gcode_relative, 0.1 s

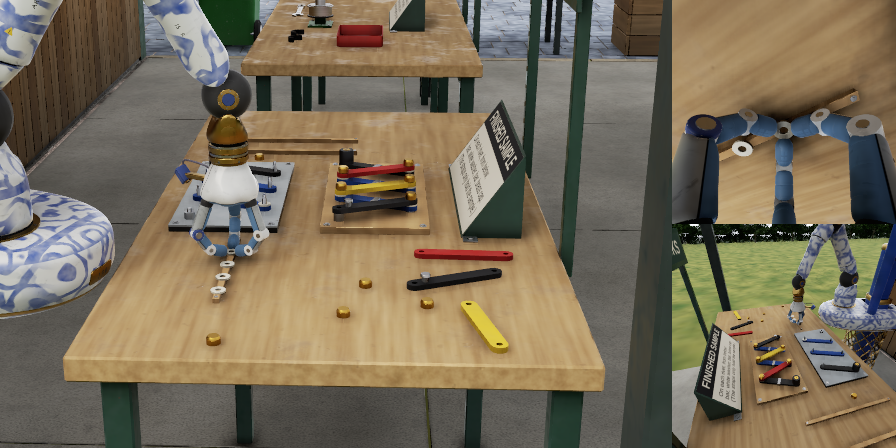R 388 158 867, 0 0 -100, 69 73 0, 16, tips 0 -16 132, 14 8 132, -13 8 132. Base. Camera 1043 -1329 1491, -29 90 -34, 95 31 0

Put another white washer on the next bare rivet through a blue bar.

G91 G1 X0.0 Y0.0 Z0.0 A0.0 B0.0 C0.0 S1.1
